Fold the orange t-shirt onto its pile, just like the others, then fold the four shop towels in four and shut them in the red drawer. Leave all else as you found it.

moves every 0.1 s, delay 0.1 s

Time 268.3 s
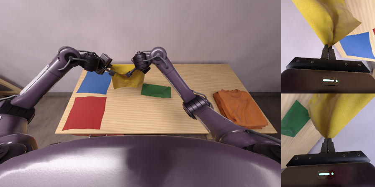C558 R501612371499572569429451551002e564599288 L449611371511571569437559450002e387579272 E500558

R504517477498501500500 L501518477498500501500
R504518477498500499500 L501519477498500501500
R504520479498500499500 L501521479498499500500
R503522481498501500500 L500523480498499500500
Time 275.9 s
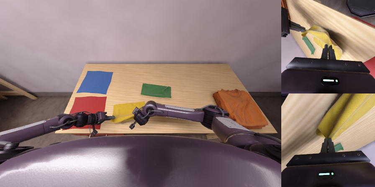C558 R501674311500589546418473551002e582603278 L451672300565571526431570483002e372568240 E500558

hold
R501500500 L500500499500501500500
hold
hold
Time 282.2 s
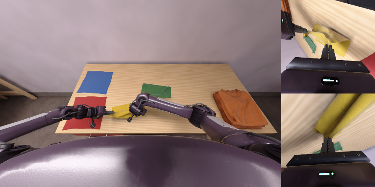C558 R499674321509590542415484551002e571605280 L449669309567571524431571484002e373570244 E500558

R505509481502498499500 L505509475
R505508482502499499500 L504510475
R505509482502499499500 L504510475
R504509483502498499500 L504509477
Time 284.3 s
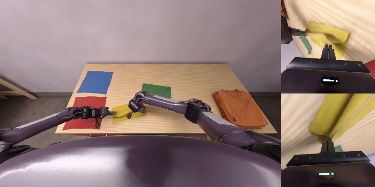C558 R498683329513593536416491553002e564602285 L449683315567570524431571484002e378582248 E500558

R497512517496503499500 L494512519
R497513518495503499500 L494512519
R497513517495503499500 L495511517
R499507510 L497506510
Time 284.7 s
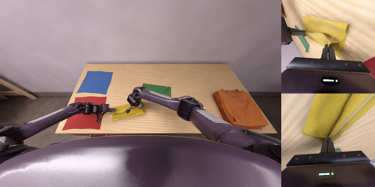C558 R497688335515594529418496557002e555600288 L446688322567570524431571484002e383587253 E500558

R501501502500500499500
R502499499
L500499497
hold
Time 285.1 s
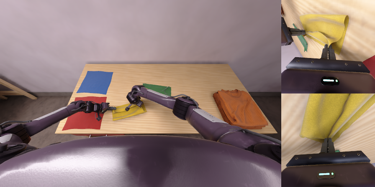C558 R496691339517595526419499558002e551599288 L446690326567570524431571484002e385589255 E500558

hold
R499503501 L496502501
R497504502500500500518 L493503502500500501516
R498502502 L494501501
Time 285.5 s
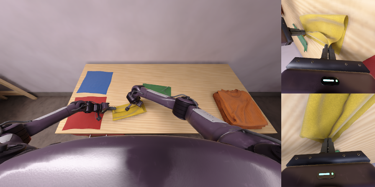C558 R495691339516595526419498558002e550599288 L445691327567570524431571484002e385589255 E500558

R500499501 L495499499
R501497499 L496498498
R500495498 L499496498
R501495499 L499495498
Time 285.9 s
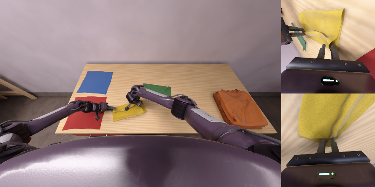C558 R495692340517595525419499558018e549599288 L443691327566571524431570484018e385589255 E500558

R502493499 L496494497
R503482497 L490488495
R505472496500501500530 L484481493500500500532
R509470495501502501500 L481477491500499500500
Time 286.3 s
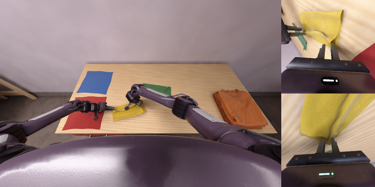C558 R495687339517595526419499558020e551598289 L440688326566571524431570484018e382586254 E500558

R513473493501503502500 L481478491499497500500
R522479491501507505500 L483481494497492501500
R531484489502512508500e537506492 L484483496495487502500
R535486488502515509500 L485484496494486503500
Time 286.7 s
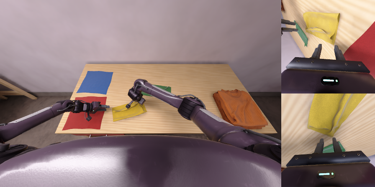C558 R501676337514595526422494563037e561600288 L432680324564572526431569478050e377577248 E500558

R535486488502515510500 L484484496494485503500
R534487487503515510500 L483484496494485503500
R534487487503515509500 L483484495495485503500
R533486488502514509500 L483484495495485503500
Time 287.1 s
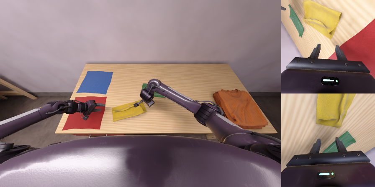C558 R515669332506596528440481578050e579602280 L424672322554578533435563457050e372568243 E500558

R531487489502513509500 L485485496495486503500
R520492493502508506500 L492491497497492502500
hold
L500500500
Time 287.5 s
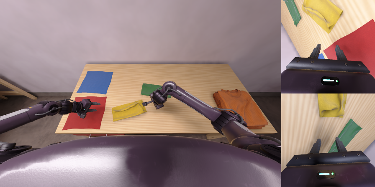C558 R527664328500595531458471586050e594601271 L417667321544582537443557441050e369560241 E500558

L499500500500500500500
R501500499 L500499499
hold
hold
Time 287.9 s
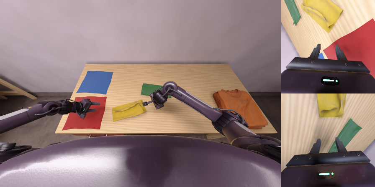C558 R527665328500595531458472586050e594601271 L417667321544582537443557441050e370560240 E500558

L501499499
hold
hold
hold
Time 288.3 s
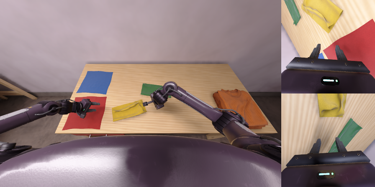C558 R527665328500595531458472586050e594601271 L417667321544582537443557441050e370560241 E500558

hold
R503501502498504501500 L515501504497494502500
R504504504497507501500 L529502510493488504500
R504505506497508502500 L535502513492486504500
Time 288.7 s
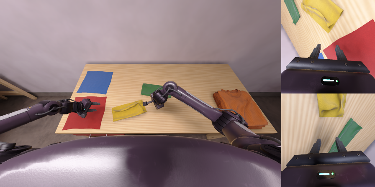C558 R528665329500595530460472587050e594601271 L419668322542583537444555438050e370561241 E500558

R504504507497508502500 L533502513492485504500
R504504506497508502500 L533503511492485505500e514531522
R504504506497508502500 L533503511492485505500e518531526
R504504506497508502500 L533502510492486505500
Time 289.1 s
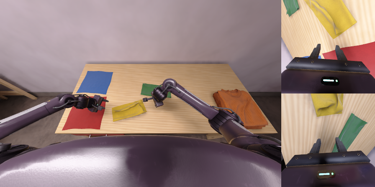C558 R529667332501597525472476593050e591602272 L433669328528590534457543421050e374574248 E500558

R504504506497508502500 L533502510492486505500
R504504505497508502500 L533502511492486504500
R504504506497508502500e495497508 L533503511492485504500
R504504506497507502500e497495510 L533502510492485505500
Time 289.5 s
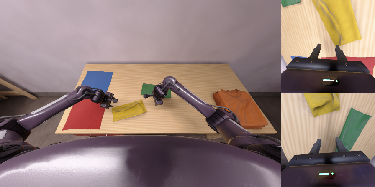C558 R530670335501598520484480597050e588602274 L448671333515595527473530409050e385588260 E500558

R504504506497507502500e496495510 L534502510492486505500
R504504505497508502500 L534502510492486505500
R504503505497508502500 L531502509493487505500
R502501503 L519500504496492503500
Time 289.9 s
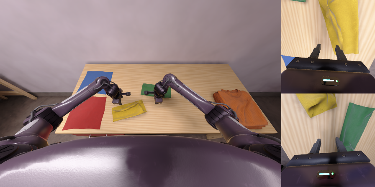C558 R531672337500599515496485599050e587600277 L462672337504598517493518402050e404597275 E500558

R500500500 L506499500
hold
hold
hold
